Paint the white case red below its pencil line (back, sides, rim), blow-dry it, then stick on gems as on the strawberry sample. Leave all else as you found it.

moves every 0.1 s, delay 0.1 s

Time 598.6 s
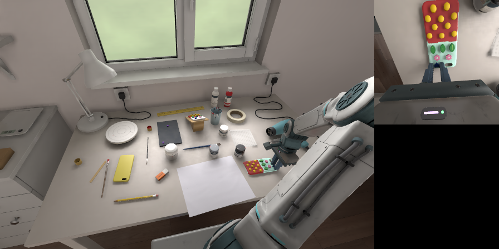C543 R601664360500600501483500598016e578541303 E489542

hold
hold
hold
R500500500500500500493
hold
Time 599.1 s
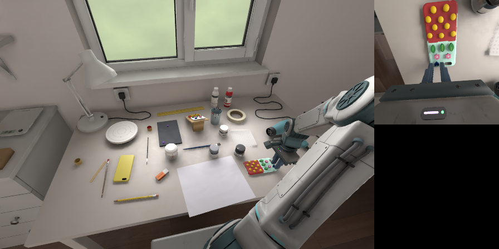C543 R601663360500600501483499598016e578541303 E489542

hold
hold
R500501500500500500491
R500503500
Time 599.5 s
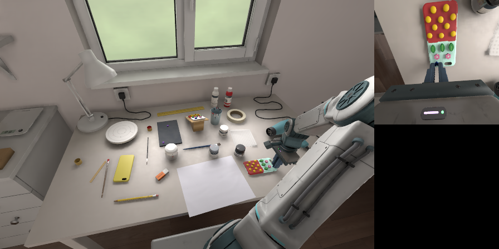C543 R601663360500600501483499598000e578541303 E489542

R500504500
R500504500
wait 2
R499499500
R498493500500500501523
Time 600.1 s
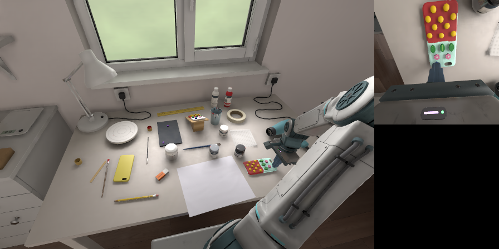C543 R601663360501600501483499598000e578541303 E489542

R492483500
R485475501500500500540
R477473502500500499532
R473473502499500500540
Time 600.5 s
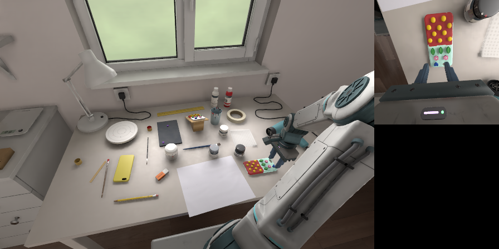C543 R596656360500600501482499598053e574538301 E489542

R472474502499500500532
R473475502500500500520e480488489
R479481501
R487487500
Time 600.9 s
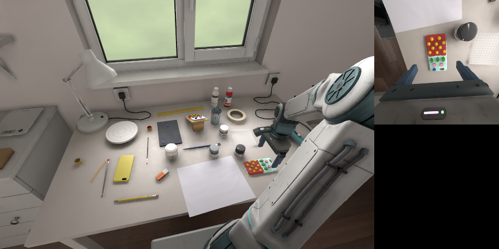C543 R585644361501600501483500598101e563530296 E489542

R493494500
hold
hold
hold
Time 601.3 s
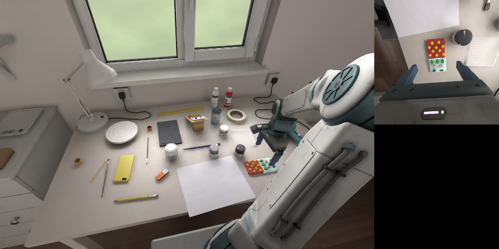C543 R583643361500600500483500598101e561530295 E489542

hold
hold
hold
hold
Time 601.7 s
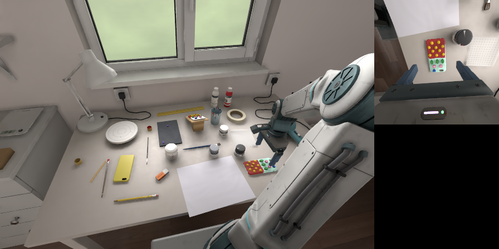C543 R583643361500600500483500598101e561530295 E489542

hold
hold
hold
hold
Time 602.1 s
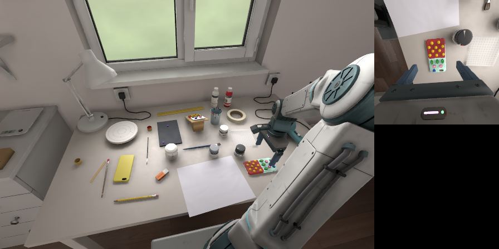C543 R583643361500600500483500598101e561530295 E489542

done
